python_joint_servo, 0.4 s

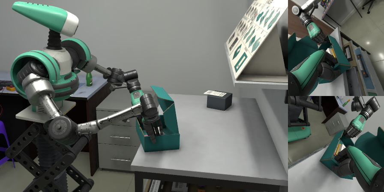R joints 48 33 -22 82 81 -98 -91, 538 -196 56, 26 10 -96, -36 93 0, 6, tips 15 35 124, 21 56 126, 3 56 125, -12 56 121, -27 52 109. L joints 54 38 -57 120 51 -68 -8, 452 10 58, 26 8 -96, -34 94 -2, 10, tips 15 -33 125, 21 -58 126, 4 -58 126, -12 -58 122, -27 -59 109. Torso joints 257. Base. Camera 721 -1409 636, -17 94 -30, 98 18 -1
right.servo_j([0.840, 0.572, -0.393, 1.430, 1.416, -1.705, -1.592])
right.gripper.move(0.006)
right.move_thumb(0.015, 0.035, 0.124)
right.move_index(0.021, 0.056, 0.126)
right.move_middle(0.003, 0.056, 0.125)
right.move_ring(-0.012, 0.056, 0.121)
right.move_little(-0.027, 0.052, 0.109)
left.servo_j([0.935, 0.664, -1.000, 2.086, 0.884, -1.193, -0.135])
left.gripper.move(0.010)
left.move_thumb(0.015, -0.033, 0.125)
left.move_index(0.021, -0.058, 0.126)
left.move_middle(0.004, -0.058, 0.126)
left.move_ring(-0.012, -0.058, 0.122)
left.move_little(-0.027, -0.059, 0.109)
torso.move(0.257)
base.move(0.000, 0.000, 0.000)

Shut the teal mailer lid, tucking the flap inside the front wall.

right.gripper.move(0.000)
right.move_thumb(0.015, 0.039, 0.123)
right.move_index(0.021, 0.052, 0.125)
right.move_middle(0.004, 0.054, 0.125)
right.move_ring(-0.013, 0.056, 0.121)
left.servo_j([0.934, 0.666, -1.000, 2.087, 0.884, -1.193, -0.135])
left.gripper.move(0.000)
left.move_thumb(0.017, -0.050, 0.119)
left.move_index(0.021, -0.048, 0.122)
left.move_middle(0.004, -0.053, 0.124)
left.move_ring(-0.012, -0.055, 0.121)
left.move_little(-0.027, -0.054, 0.109)
